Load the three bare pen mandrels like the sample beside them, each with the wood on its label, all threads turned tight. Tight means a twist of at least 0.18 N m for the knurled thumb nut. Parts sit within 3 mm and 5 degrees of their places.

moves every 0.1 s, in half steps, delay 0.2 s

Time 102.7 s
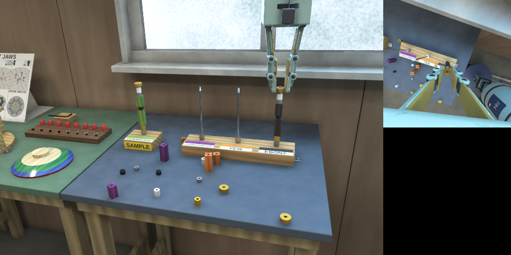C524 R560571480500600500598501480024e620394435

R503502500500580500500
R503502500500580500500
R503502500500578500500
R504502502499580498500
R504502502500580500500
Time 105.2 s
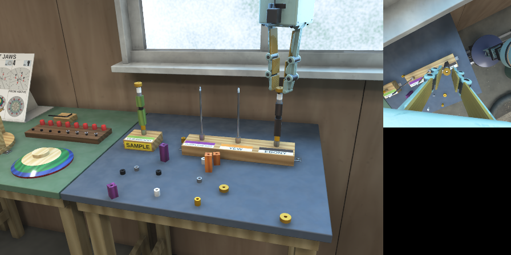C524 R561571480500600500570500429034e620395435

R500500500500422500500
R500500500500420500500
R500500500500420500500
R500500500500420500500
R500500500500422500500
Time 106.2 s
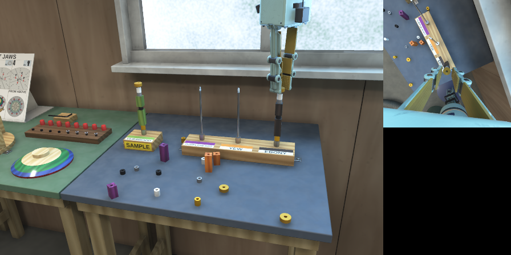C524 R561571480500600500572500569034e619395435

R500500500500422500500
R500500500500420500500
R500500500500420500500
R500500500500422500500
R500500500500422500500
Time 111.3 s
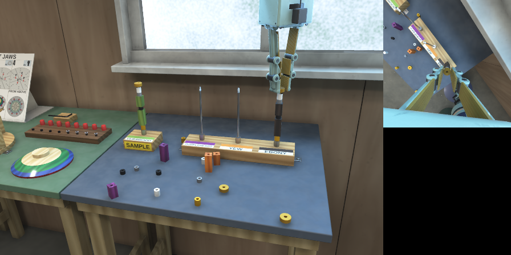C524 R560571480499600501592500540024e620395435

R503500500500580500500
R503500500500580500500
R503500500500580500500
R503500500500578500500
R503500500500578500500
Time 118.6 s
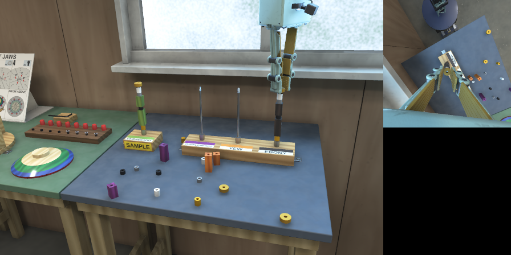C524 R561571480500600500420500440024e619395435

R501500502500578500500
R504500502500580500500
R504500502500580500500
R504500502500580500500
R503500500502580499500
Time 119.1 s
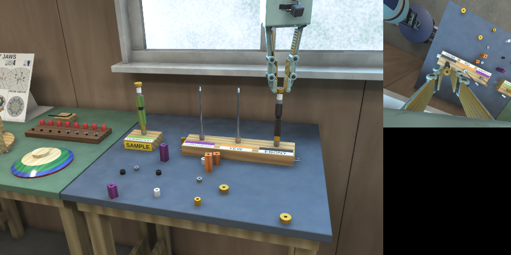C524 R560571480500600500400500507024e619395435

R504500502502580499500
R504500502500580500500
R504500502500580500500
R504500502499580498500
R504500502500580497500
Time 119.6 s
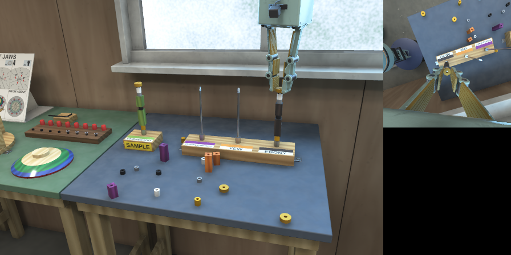C524 R560571480499600500433500574024e620395435

R504500502499580498500
R503500500500578500500
R503500500500578500500
R503500500499580498500
R504500502499580498500
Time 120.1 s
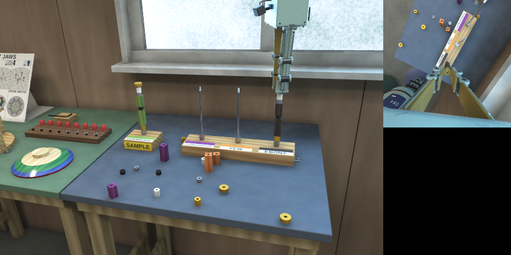C524 R560571480499600500502500600024e620395435

R503500500499580498500
R503500500500580500500
R503500500500580500500
R503500500499580498500
R503500500499580498500
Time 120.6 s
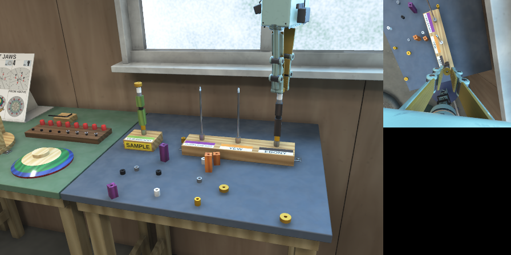C524 R560571480499600500570500571024e619395435

R503500500500580500500
R503500500500580500500
R503500500500580500500
R503500500499580498500
R503500500500578500500
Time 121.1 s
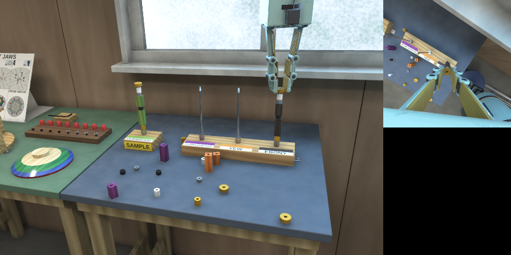C524 R560571480500600500600500503024e619395435

R503500500500578500500
R503500500500580500500
R503500500500580500500
R503500500500580500500
R503500500500580500500
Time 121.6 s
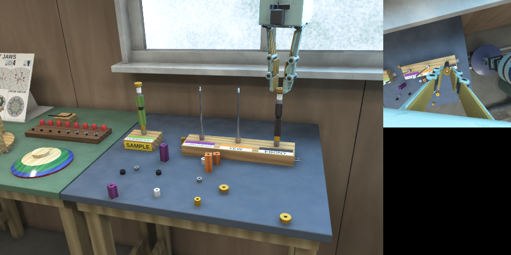C524 R561571480500600500575500433024e619395435

R503500500499580498500
R503500500499580498500
R503500500500580500500
R503500500500580500500
R503500500500566500510
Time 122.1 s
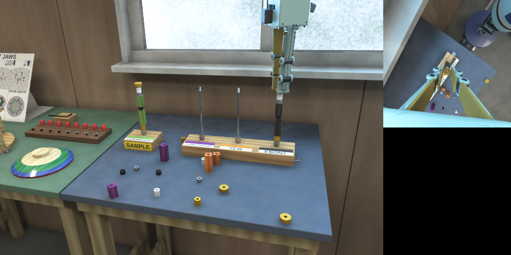C524 R561571480500600500508500400024e619395435

R503500500499536498509
hold
R501500502
hold
hold
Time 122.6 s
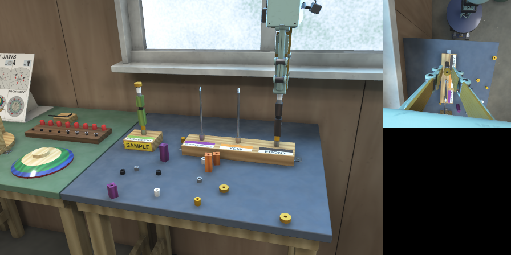C524 R561571480500600500463500407034e619395435

R500500500500486500500
R500500500500456500500
R500500500500430500500
R500500500500420500500
R500500500501420502500
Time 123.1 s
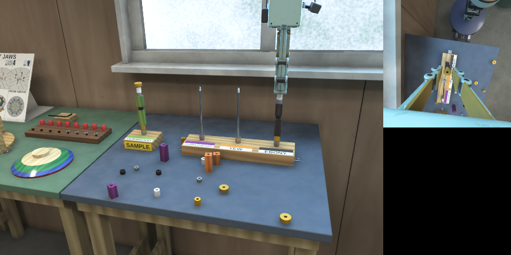C524 R561571480500600500477500403034e619395435

R500500500501420502500
R500500500500422500500
R500500500500422500500
R500500500500420500500
R500500500500420500500
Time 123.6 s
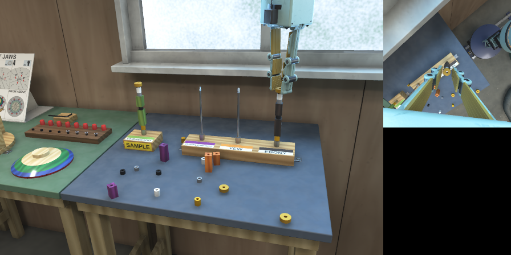C524 R561571480500600500552500415034e619395435

R500500500500422500500
R500500500500422500500
R500500500500420500500
R500500500502420499500
R500500500502422499500
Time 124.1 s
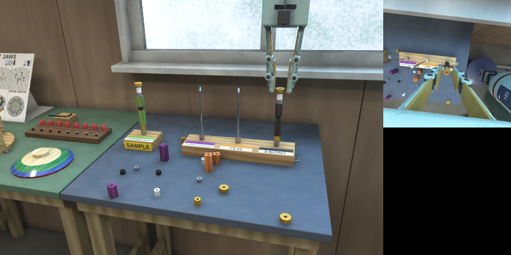C524 R561571480500600500597500475034e619395435

R500500500500422500500
R500500500500420500500
R500500500500420500500
R500500500500422500500
R500500500500422500500
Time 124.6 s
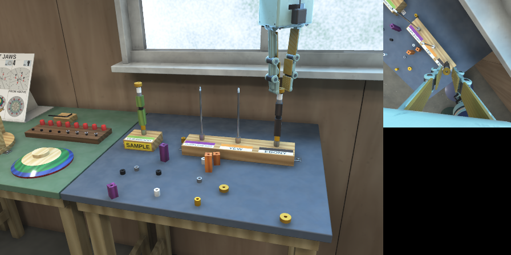C524 R561571480500600500586500550034e619395435

R500500500500420500500
R500500500500420500500
R500500500500422500500
R500498500500422500500
R500500500500422500500
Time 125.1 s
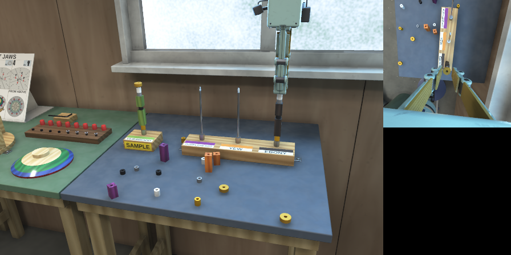C524 R561571480500600500526500596034e619395435

R500502500500420500500
R500500500500420500500
R500498500500420500500
R500500500500422500500
R500500500500422500500
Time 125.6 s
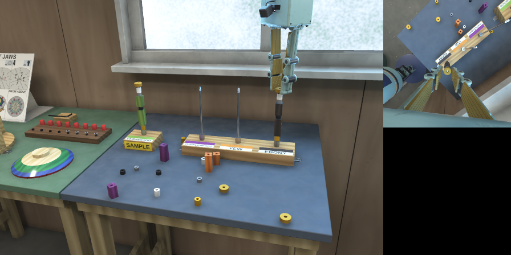C524 R561571480500600500451500587034e619395435

R500500500500420500500
R500500500500420500500
R500500500500422500500
R500500500500422500500
R500500500500422500500
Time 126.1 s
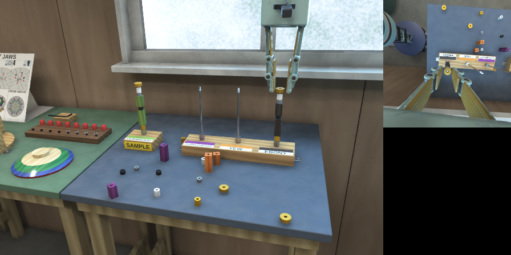C524 R561571480500600500404500529034e619395435

R500500500501420502500
R500500500500422500500
R500500500500444500500
R498500501500468500486
R500500500500486500500
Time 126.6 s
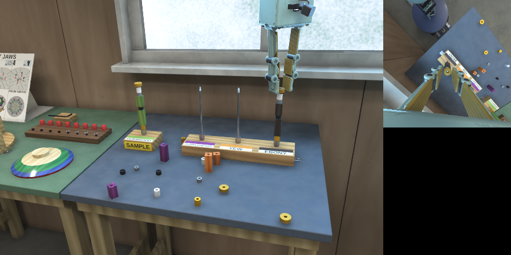C524 R561571480500600500411500454034e619395435

hold
R500502500500500500500
hold
hold
R503500500500500500493
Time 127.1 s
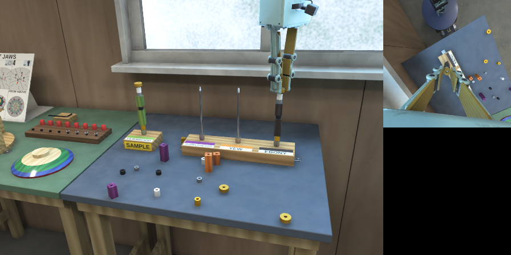C524 R560571480500600500420500441024e619395435

R503500500500500500504
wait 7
R503500500500536500500
R503500500500570500500
R503500500500578500500
R503500500500578500500
R503500500500580500500
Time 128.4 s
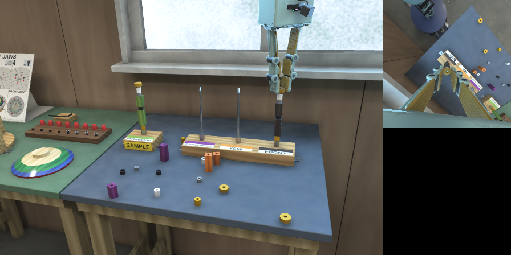C524 R560571480500600500404500470024e619395435

R504500502500580500500
R504500502500578500500
R504500502500580500500
R503500500500580500500
R503500500500578500500
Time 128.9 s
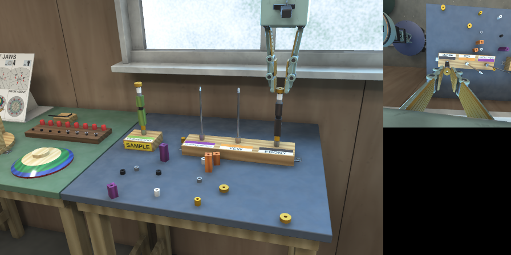C524 R560571480500600500410500544024e619395435

R504500502500580500500
R504500502500580500500
R504500502499580498500
R503500500500580497500
R503500500500580497500
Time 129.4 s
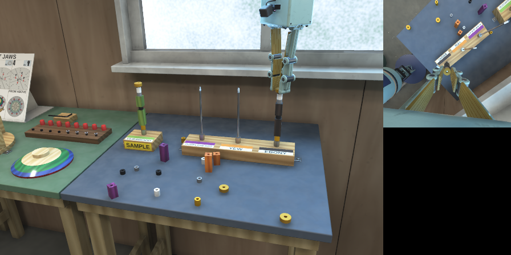C524 R560571480499600500465500594024e620395435

R503500500500580500500
R504500502498580501500
R503500500500578500500
R503500500499580498500
R503500500499580498500
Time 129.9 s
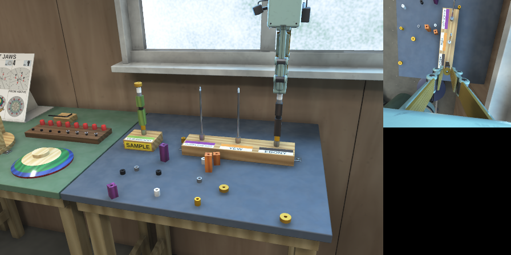C524 R560571480499600500539500592024e619395435

R503500500500580500500
R503500500500580500500
R503500500500580500500
R503500500499580498500
R503500500499580498500
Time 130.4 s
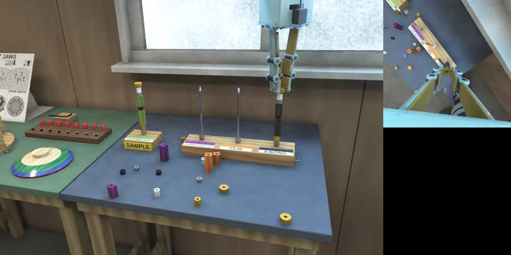C524 R560571480499600500592500540024e619395435

R503500500500578500500
R503500500500578500500
R503500500500580500500
R503500500500580500500
R503500500500580500500
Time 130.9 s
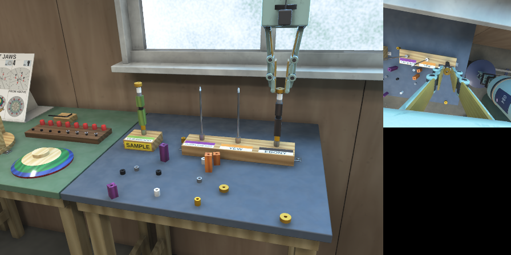C524 R560571480500600500594500466024e619395435

R503500500500580500500
R503500500500580500500
R503500500500580500500
R503500500500580500500
R503500500500580500500
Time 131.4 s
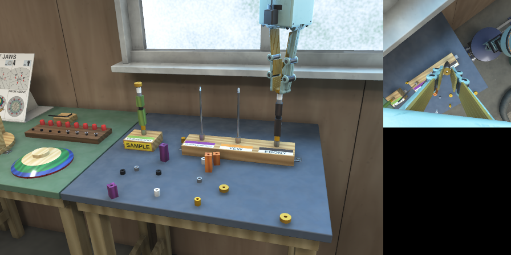C524 R560572480500600500545500411024e619395435

R503500500500580500500
R503500500500580500500
R503500500499566498510
R503500500499536498509
hold
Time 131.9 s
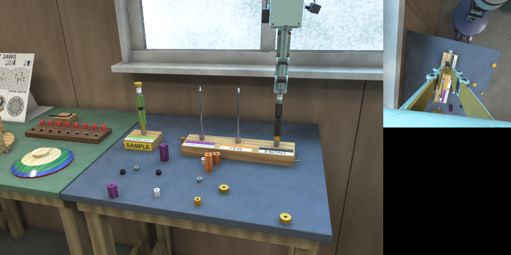C524 R560572480500600500472500404024e619395435

hold
R498500501500488500500
R500500500500456500500
R500500500500430500500
R500500500500420500500
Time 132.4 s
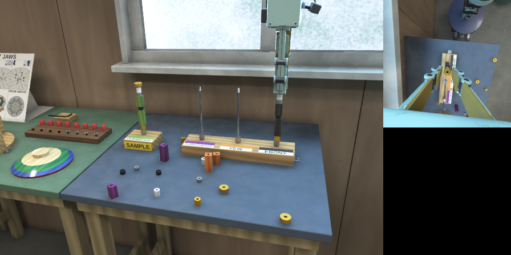C524 R561572480500600500471500404034e619395435

R500500500500420500500
R500500500500420500500
R500500500500420500500
R500500500500422500500
R500500500500422500500
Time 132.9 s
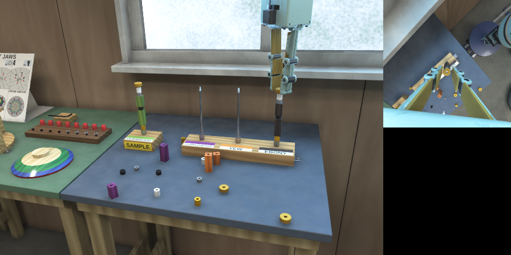C524 R561572480500600500546500411034e619395435

R500500500500420500500
R500500500500420500500
R500500500500422500500
R500500500500422500500
R500500500500420500500
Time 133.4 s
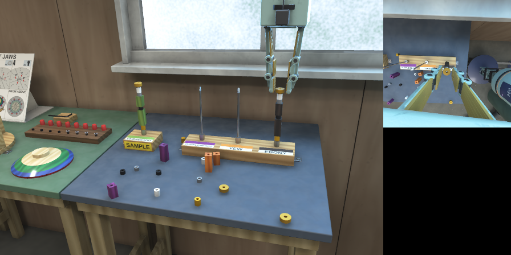C524 R561572480500600500595500468034e619395435

R500500500500420500500
R500500500500422500500
R500500500500422500500
R500500500500422500500
R500500500500420500500
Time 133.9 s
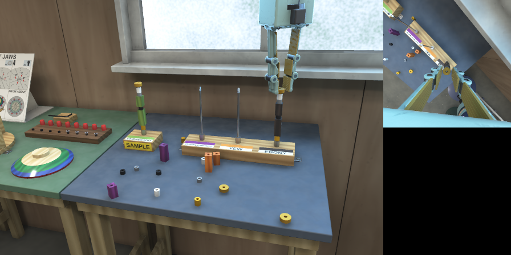C524 R561572480500600500590500543034e619395435

R500500500500420500500
R500500500500422500500
R500500500502422499500
R500500500502420499500
R500500500500420500500
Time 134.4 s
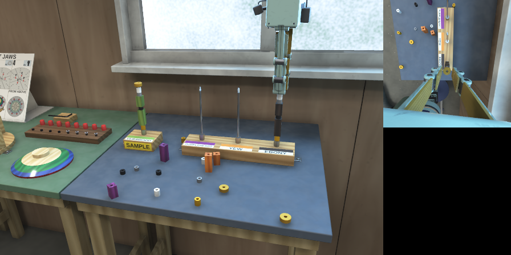C524 R561572480500600500534500594034e619395435

R501500502500420500500
R500500500500422500500
R499500498500422500500
R500500500500420500500
R500500500500420500500
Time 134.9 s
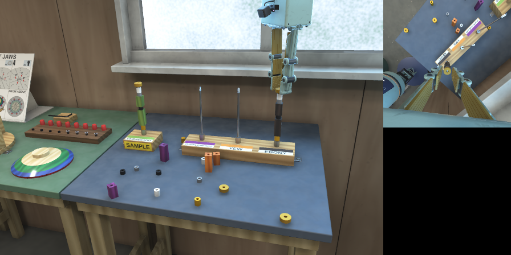C524 R561572480500600500459500591034e619395435

R500500500500422500500
R500500500500422500500
R500500500500422500500
R500500500500420500500
R500500500500420500500
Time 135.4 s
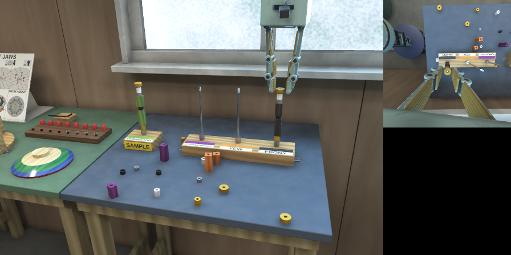C524 R561572480500600500407500536034e619395435

R500500500500422500500
R500500500500422500500
R500500500500424500500
R500500500500444500500
R500500500500468500466
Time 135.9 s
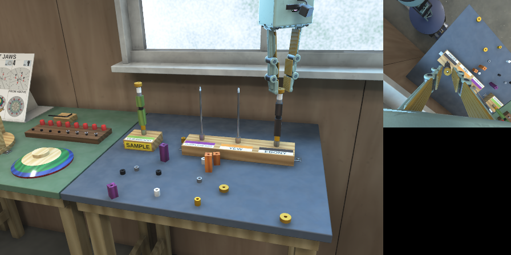C524 R561572480500600500408500461034e619395435

R500500500500486500500
R500500500500496500500
hold
hold
R501500502
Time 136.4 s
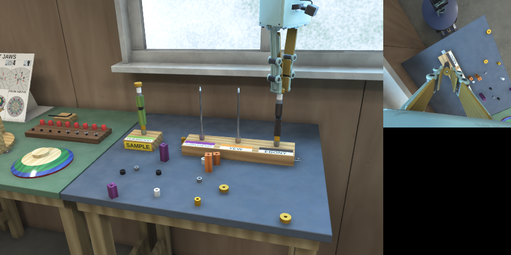C524 R561572480500600500419500441024e619395435

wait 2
R501500502500534500500
R501500502500568500500
R503500503500580500500
R503500503500580500500
R503500503500578500500
R503500503500564500500
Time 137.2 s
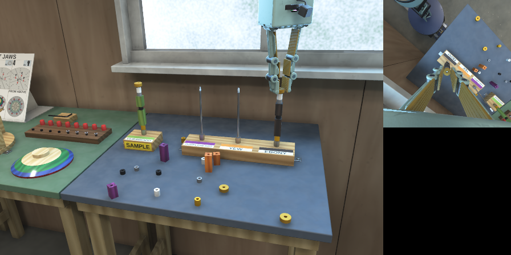C524 R560572480500600500403500477024e619395435

R503500503500544500500
R503500503500532500500
R504500502502528499500
R504500502502528499500
R504500502502528499500
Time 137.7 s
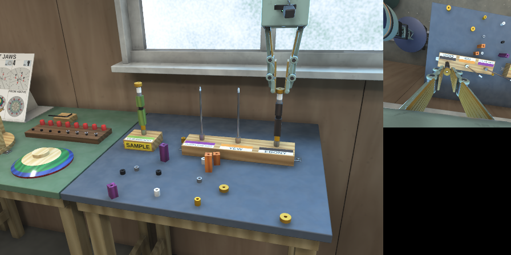C524 R560572480500600499404500530024e619395436

R504500502500526500500
R504500502500526500500
R504500502502542499500
R504500502502564499500
R504500502500576500500
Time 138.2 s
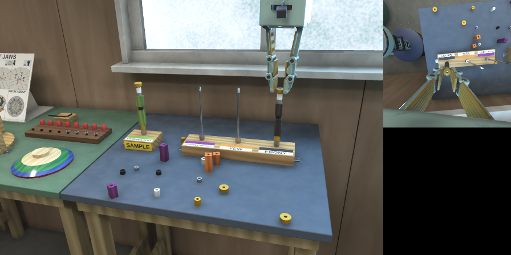C524 R560572480499600499415500552024e619395435

R504500502500578500500
R504500502500578497500
R504500502500580497500
R504500502500580500500
R504500502500580500500
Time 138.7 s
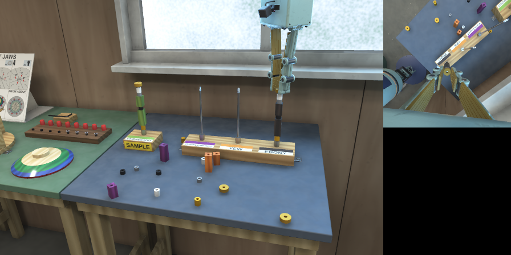C524 R560572480500600500467500594024e619395435

R504500502499568498500
R504500502499546498500
R503500500500532500500
R503500500502528499500
R503500500500528497500
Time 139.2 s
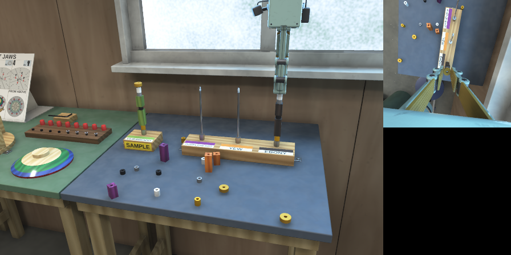C524 R560572480499600500530501595024e619395435

R500500500500490500500
hold
hold
hold
hold
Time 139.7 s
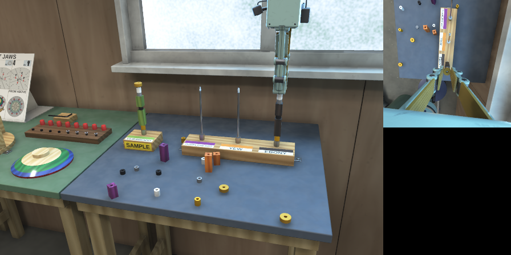C524 R560572480499600500535500594024e619395435

R500500500499526498500
R500500500499552498500
R500500500499558498500
R500500500500558500500
R500500500500560500500
